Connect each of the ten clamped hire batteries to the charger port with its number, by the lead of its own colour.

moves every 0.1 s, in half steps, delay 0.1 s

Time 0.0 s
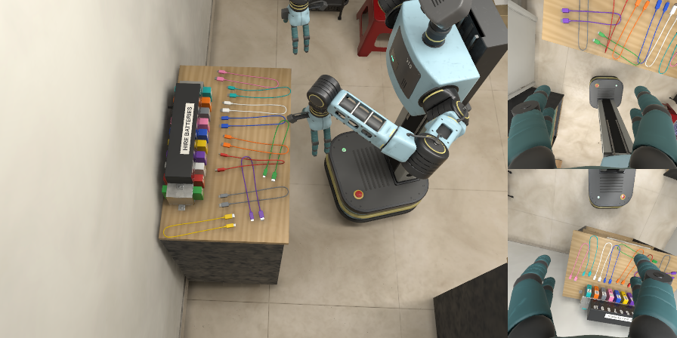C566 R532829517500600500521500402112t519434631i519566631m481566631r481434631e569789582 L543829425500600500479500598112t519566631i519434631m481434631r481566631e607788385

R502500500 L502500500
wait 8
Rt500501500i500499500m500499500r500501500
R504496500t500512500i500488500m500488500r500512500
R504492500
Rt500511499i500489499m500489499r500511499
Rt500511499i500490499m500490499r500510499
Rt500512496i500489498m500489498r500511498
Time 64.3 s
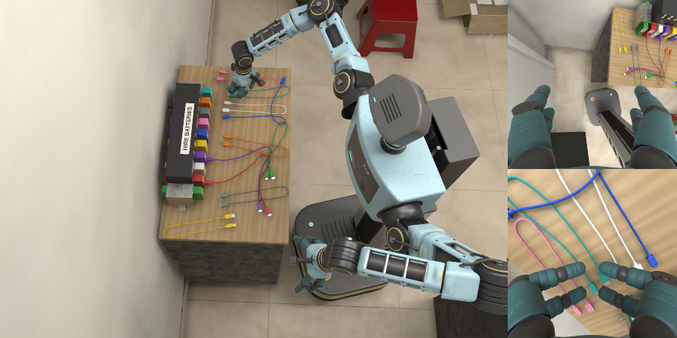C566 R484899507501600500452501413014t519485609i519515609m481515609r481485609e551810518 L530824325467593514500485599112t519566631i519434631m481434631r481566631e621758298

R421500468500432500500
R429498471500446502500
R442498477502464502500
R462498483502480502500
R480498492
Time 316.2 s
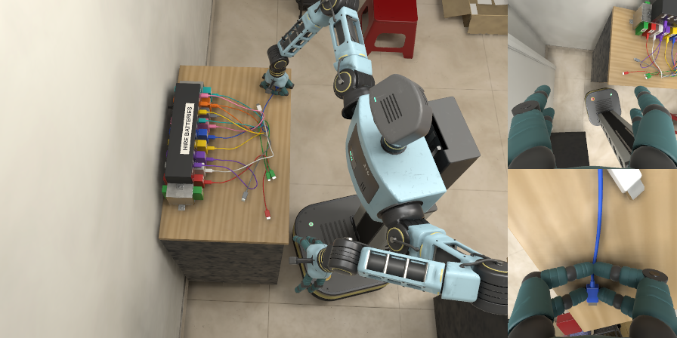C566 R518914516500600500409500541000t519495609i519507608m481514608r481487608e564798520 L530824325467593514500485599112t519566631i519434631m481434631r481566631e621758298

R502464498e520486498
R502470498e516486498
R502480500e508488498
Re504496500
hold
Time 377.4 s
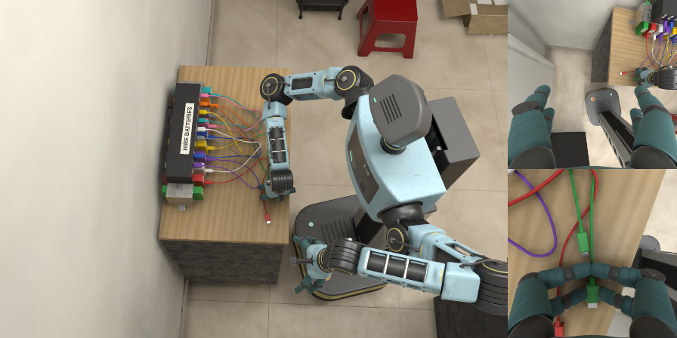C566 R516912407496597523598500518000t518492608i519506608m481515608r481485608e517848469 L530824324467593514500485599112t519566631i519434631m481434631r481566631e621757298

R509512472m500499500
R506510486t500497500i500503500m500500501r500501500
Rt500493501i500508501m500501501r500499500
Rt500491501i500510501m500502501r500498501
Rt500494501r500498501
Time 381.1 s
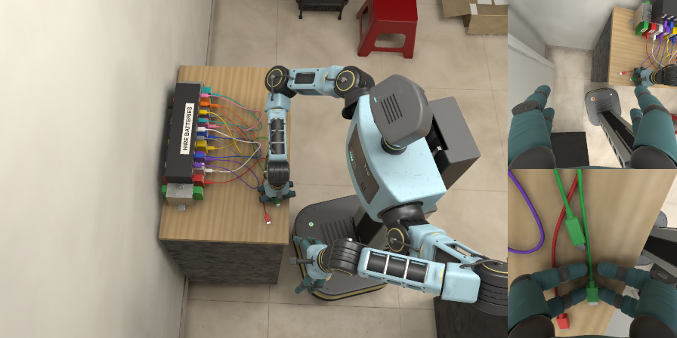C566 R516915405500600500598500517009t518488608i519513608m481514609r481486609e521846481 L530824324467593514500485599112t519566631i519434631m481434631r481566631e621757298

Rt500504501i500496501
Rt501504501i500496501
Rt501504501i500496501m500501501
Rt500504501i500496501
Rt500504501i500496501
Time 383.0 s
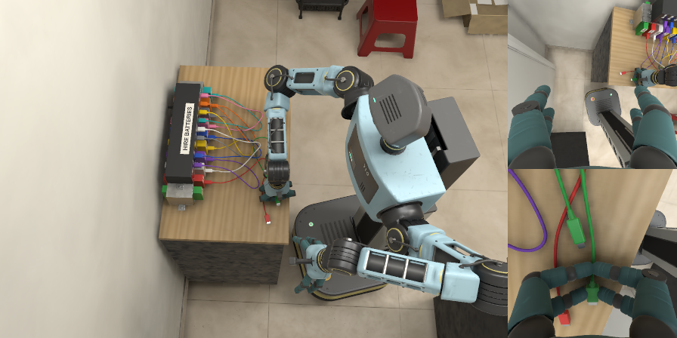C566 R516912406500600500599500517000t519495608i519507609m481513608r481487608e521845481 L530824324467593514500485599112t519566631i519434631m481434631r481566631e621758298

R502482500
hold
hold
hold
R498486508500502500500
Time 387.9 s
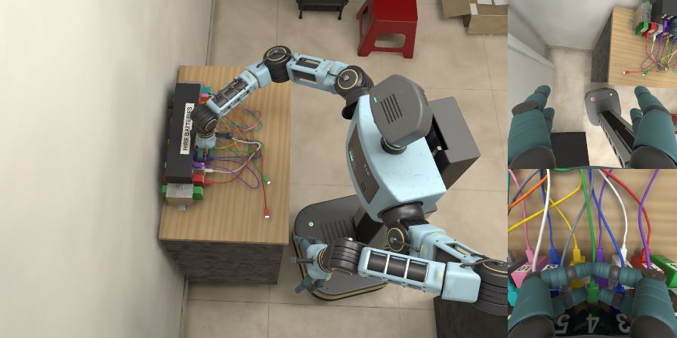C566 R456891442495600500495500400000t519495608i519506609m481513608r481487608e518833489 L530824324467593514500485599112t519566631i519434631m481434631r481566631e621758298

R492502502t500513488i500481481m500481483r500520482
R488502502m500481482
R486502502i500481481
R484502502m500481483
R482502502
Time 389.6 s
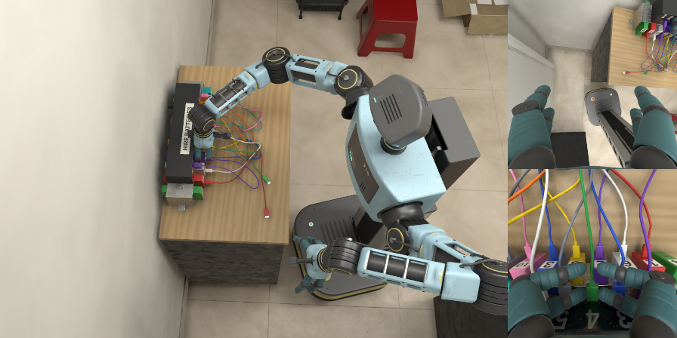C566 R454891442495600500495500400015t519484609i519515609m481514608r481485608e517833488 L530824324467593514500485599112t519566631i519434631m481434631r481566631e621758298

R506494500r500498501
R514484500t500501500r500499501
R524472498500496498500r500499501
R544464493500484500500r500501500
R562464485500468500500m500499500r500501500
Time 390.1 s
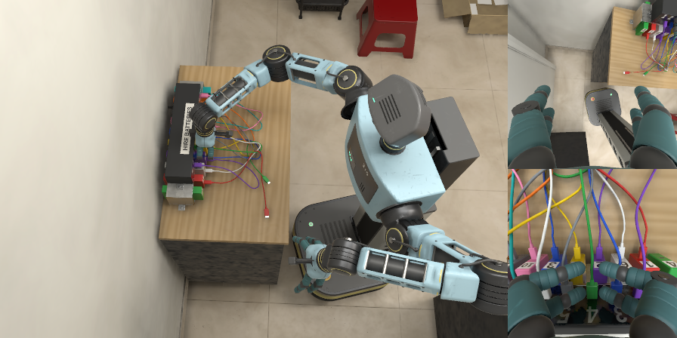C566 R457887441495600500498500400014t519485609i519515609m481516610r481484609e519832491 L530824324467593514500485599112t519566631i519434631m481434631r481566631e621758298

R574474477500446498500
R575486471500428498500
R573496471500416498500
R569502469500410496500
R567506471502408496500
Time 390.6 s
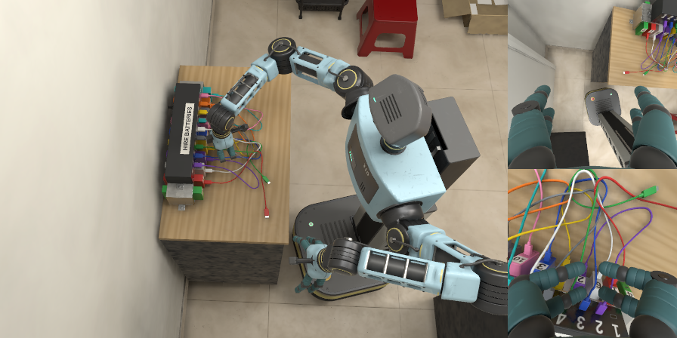C566 R472884436496600498547500412014t519485609i519515609m481515610r481485609e523830496 L530824324467593514500485599112t519566631i519434631m481434631r481566631e621758298

R563508471502408498500
R561510473502406498500e504494508
R561512473500406498500
R559516475500406498500
R559520475502406498500
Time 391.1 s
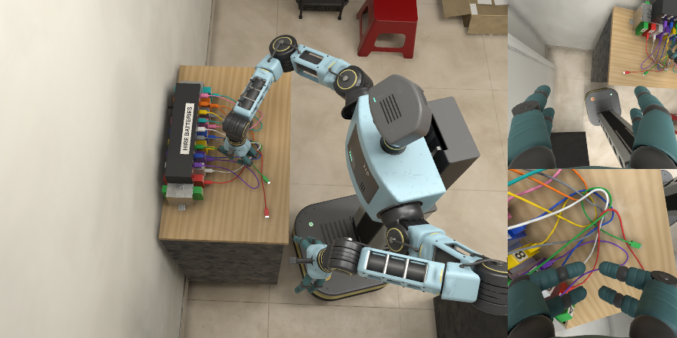C566 R485887430499600498593500463014t519485609i519515609m481515610r481485609e524830497 L530824324467593514500485599112t519566631i519434631m481434631r481566631e621758298

R557524475502406500500
R557528473502406500500
R559530473500408500500
R561532473500412500500
R561534473500418500500
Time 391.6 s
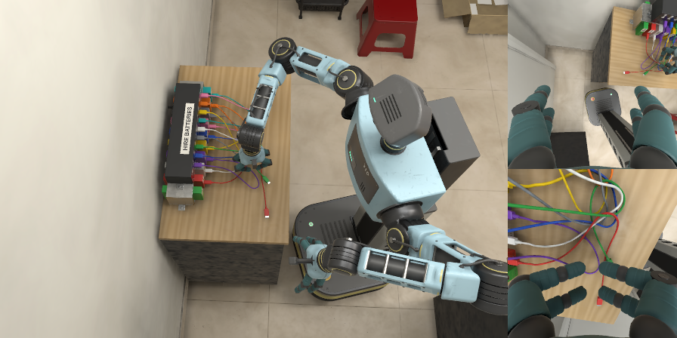C566 R498893424500600499595500532014t519485609i519515609m481515610r481485609e524832496 L530824324467593514500485599112t519566631i519434631m481434631r481566631e621758298

R561534473500428500500
R552530477500448500500
R540522483500468500500
R524514490500484500500
R512506496
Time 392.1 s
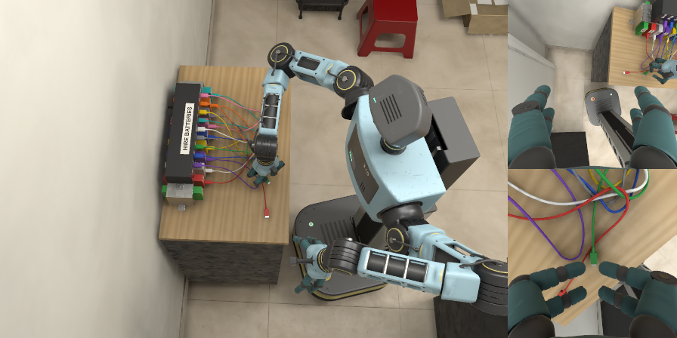C566 R507899419500600500577500564014t519485609i519515609m481515610r481485609e523836494 L530824324467593514500485599112t519566631i519434631m481434631r481566631e621758298

hold
hold
hold
R508510492t500498500i500502500m500502500r500498500
R516522484
R527542475502498500500
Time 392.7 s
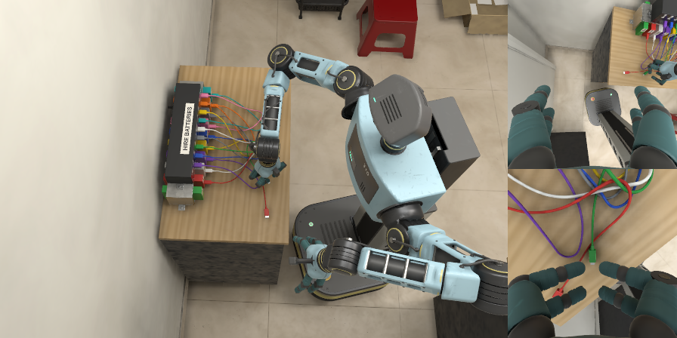C566 R509901418500600500576500565017t519483609i519516609m481516610r481484609e523837493 L530824324467593514500485599112t519566631i519434631m481434631r481566631e621758298

R533558469
R527562475
R516556484
R508544494
R502530500
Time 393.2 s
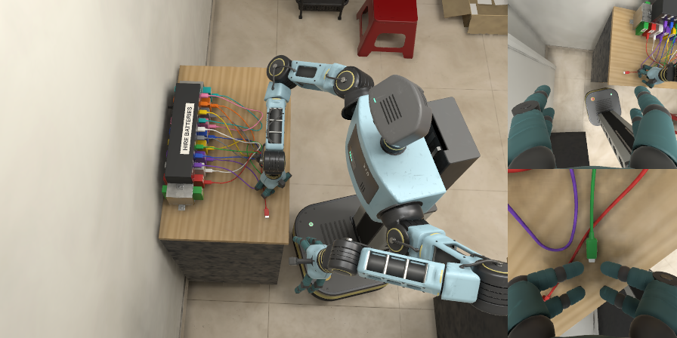C566 R513913413501600501576499565018t519483609i519517609m481517610r481483609e523843487 L530824324467593514500485599112t519566631i519434631m481434631r481566631e621758298

R494518510
R488508518
R477504530
R471502537
R465502543m500501500
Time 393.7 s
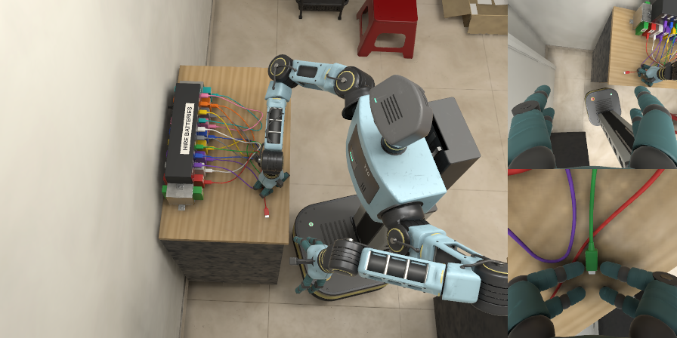C566 R510915417500600500576500565017t519483609i519517609m481517609r481483609e524842490 L530824324467593514500485599112t519566631i519434631m481434631r481566631e621758298

R465502543
R469502539
R475502532
R484502522
hold
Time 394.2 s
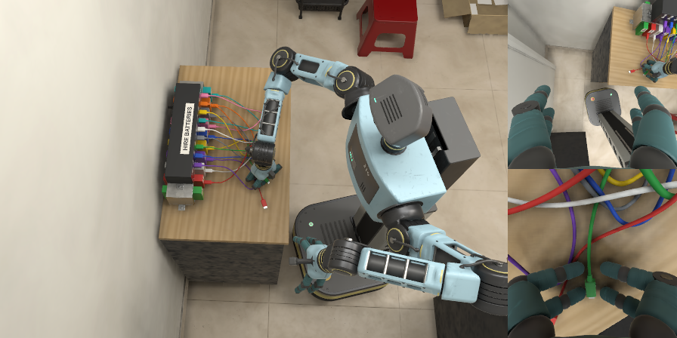C566 R504915424500600500576500565017t519483609i519517609m481517609r481483609e525839494 L530824324467593514500485599112t519566631i519434631m481434631r481566631e621758298

Rt500499501i500501501r500499501
hold
Rm500500501
hold
R498504504t500501500i500499500m500499500r500501500
R496508508t500503499i500496498m500496498r500504498
R494510510t500504497i500493496m500494496r500507496
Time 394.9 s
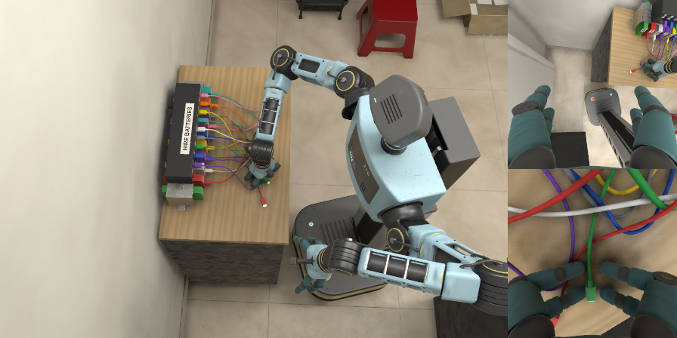C566 R503915425500600500576500565015t519485608i519516608m481516608r481485608e526839494 L530824324467593514500485599112t519566631i519434631m481434631r481566631e621758298

Rt500504498m500494497
R500506506500500500500t500502500i500496499r500504499
Rt500497503i500504503m500503503r500497503
Rt500502503i500498503
Ri500498503
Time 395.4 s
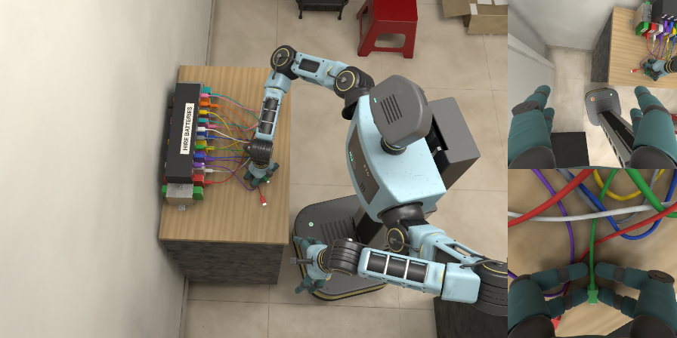C566 R503915425500600500576500566008t519487607i519511607m481514607r481487607e526839495 L530824324467593514500485599112t519566631i519434631m481434631r481566631e621758298

Rt500503502i500497502
Rt500504501i500496501
Rt500500501i500496501
Rt500498501i500496501
Ri500496501
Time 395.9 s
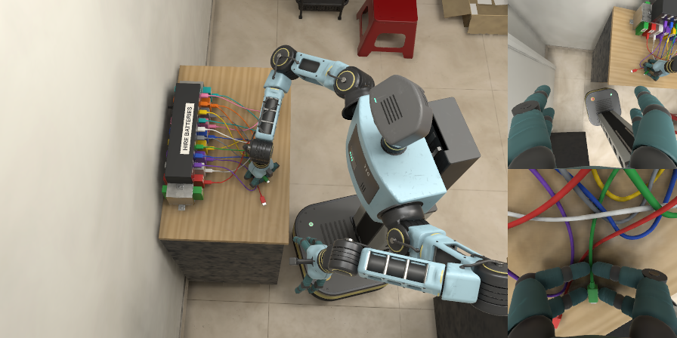C566 R503915425499600500576500565001t519490608i519506608m481515608r481486608e526838495 L530824324467593514500485599112t519566631i519434631m481434631r481566631e621758298

Ri500496501
Ri500496501
Rt500501500i500499499m500499500r500501500
R500508502t500502499i500497498m500497499r500503499
Rt500504498i500495496m500495497r500506497
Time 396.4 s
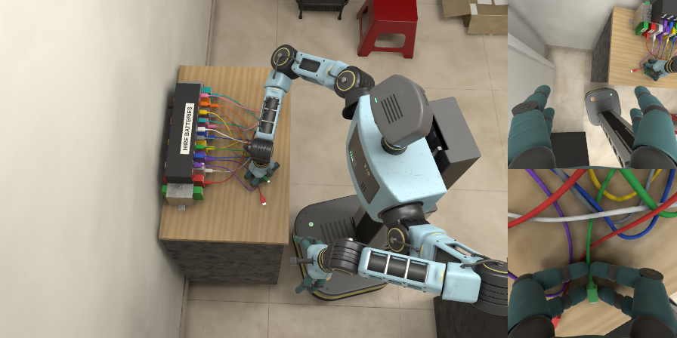C566 R503915425499600500576500565000t519489608i519505608m481514608r481486608e526838495 L530824324467593514500485599112t519566631i519434631m481434631r481566631e621758298

hold
Rm500496498
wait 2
R502498502t500504498i500493496m500495497r500505497
R502490502i500493495m500494497
R502478502t500505498r500506497
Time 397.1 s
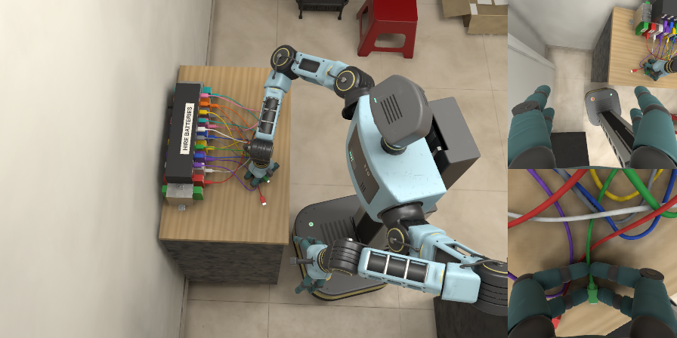C566 R503915425500600501576500565000t519489607i519505608m481513607r481488607e526838495 L530824324467593514500485599112t519566631i519434631m481434631r481566631e621758298

R502468502i500493495
R502466502
R502470500m500494496
R500480500t500505497i500492494r500506496
R500490500
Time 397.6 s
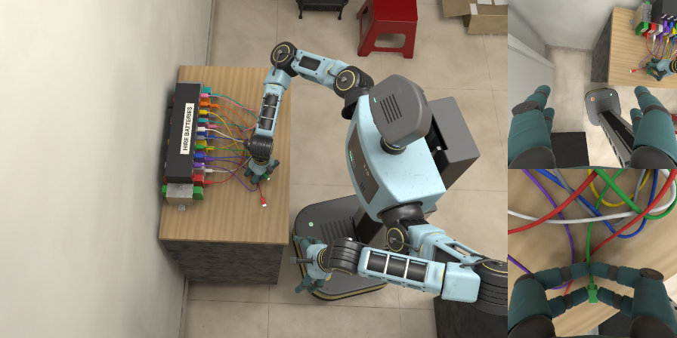C566 R503909426500600500576500565000t519490608i519505608m481512607r481488607e526836496 L530824324467593514500485599112t519566631i519434631m481434631r481566631e621758298

hold
hold
hold
R500494488500504500500
R498488476500512500500
R495482464500534500500
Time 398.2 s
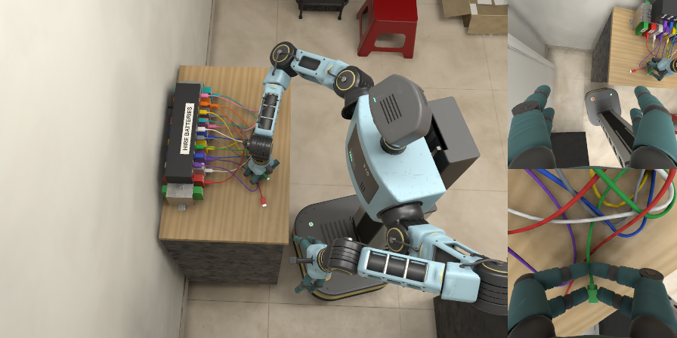C566 R502908424500600500577500563000t519490608i519505608m481512607r481488607e525837495 L530824324467593514500485599112t519566631i519434631m481434631r481566631e621758298

R493480458500560500500
R491480456500580500500
R489482458500592500500e483516466
R487484462500596502500
R485484464500598502500
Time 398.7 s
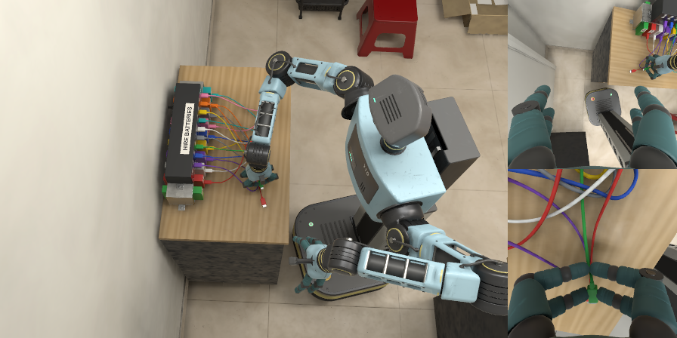C566 R500904415500600500599500512000t519490608i519505608m481512607r481488607e521840488 L530824324467593514500485599112t519566631i519434631m481434631r481566631e621758298

R485486466500600502500
R483488470498600500500
R479490470498600500500
R475492471500600500500
R473494471500600500500
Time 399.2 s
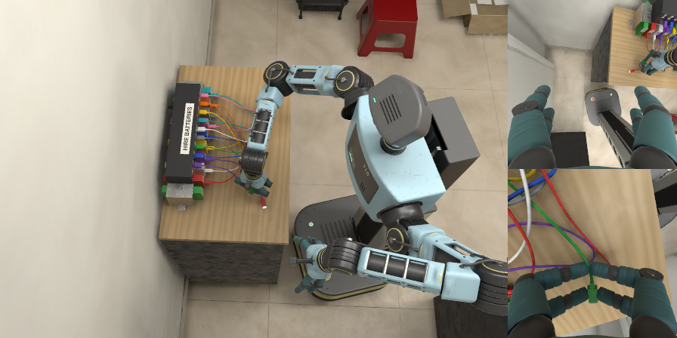C566 R495901408500600500581500442000t519490608i519505608m481512607r481488607e519845481 L530824324467593514500485599112t519566631i519434631m481434631r481566631e621758298

R471494473500598500500
R467494473500594502500
R463496473500588502500
R464498475500568502500
R470500481500546500500
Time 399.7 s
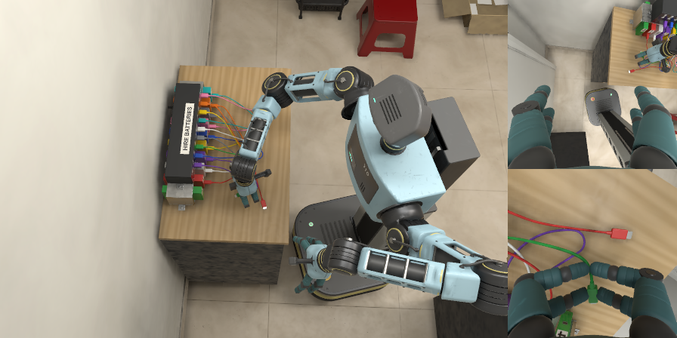C566 R488901402500600500527500404000t519490608i519505608m481512607r481488607e518848472 L530824324467593514500485599112t519566631i519434631m481434631r481566631e621758298

R480500488500524500500
hold
hold
hold
R502498502500500502500
hold
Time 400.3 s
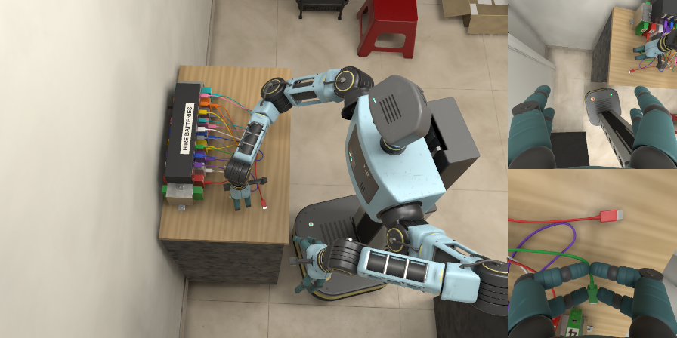C566 R485901400500600500517500401000t519490608i519505608m481512607r481488607e518849470 L530824324467593514500485599112t519566631i519434631m481434631r481566631e621758298

hold
hold
R492502504500504500500
R478506506498508502500
R462510507498522506500
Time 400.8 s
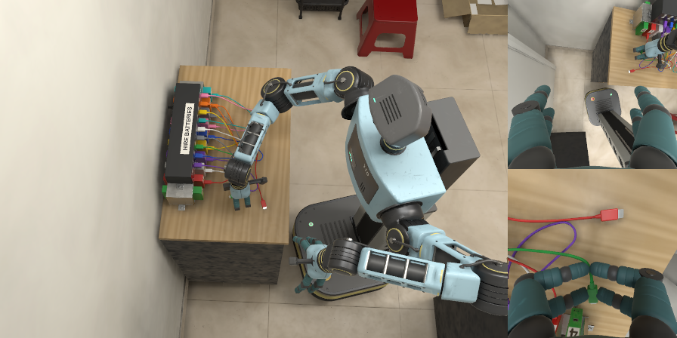C566 R483901401500600500515500401000t519490608i519505608m481512607r481488607e518848470 L530824324467593514500485599112t519566631i519434631m481434631r481566631e621758298

R450514511498534512500
R438520513500536512500
R430524515500532512500
R432526511
R444524509
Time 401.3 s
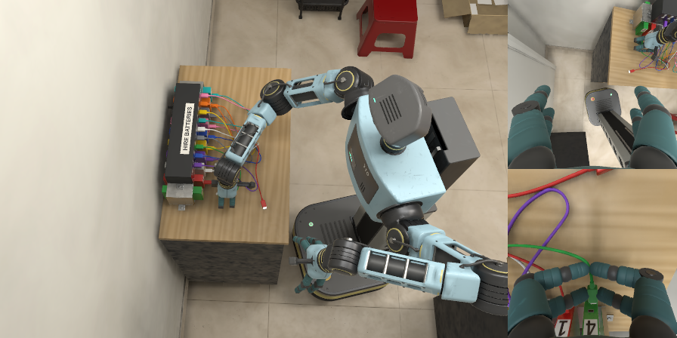C566 R470906403493600500493500400000t519490608i519505608m481512607r481488607e517849467 L530824324467593514500485599112t519566631i519434631m481434631r481566631e621758298

R458522507
R472518503
R484510504
hold
hold
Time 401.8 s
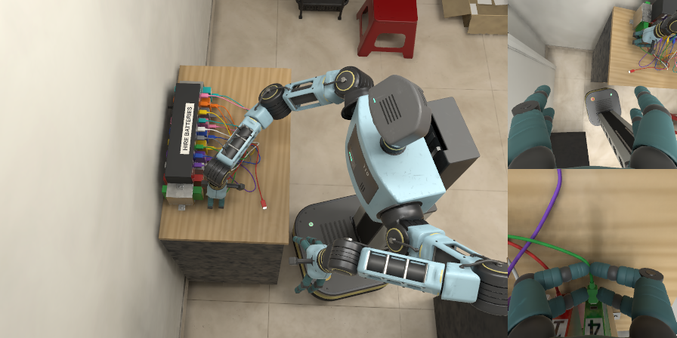C566 R463909404492600500492500400000t519490608i519505608m481512607r481488607e516848463 L530824324467593514500485599112t519566631i519434631m481434631r481566631e621758298

hold
R498498500t500506496i500491493m500492495r500507495
R494498500t500507496i500490492m500491494r500509494
R490498500i500489492
R490498502m500491494
R492500502
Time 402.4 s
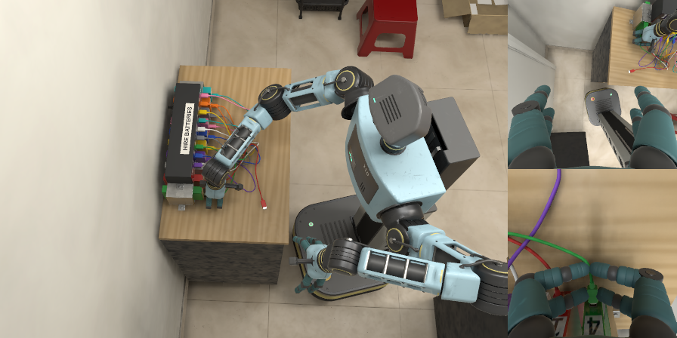C566 R462909404492600500492499400000t519490608i519504608m481512607r481488607e515848462 L530824324467593514500485599112t519566631i519434631m481434631r481566631e621758298

R492500502t500507495
R494498502r500509494
R494498502
hold
hold
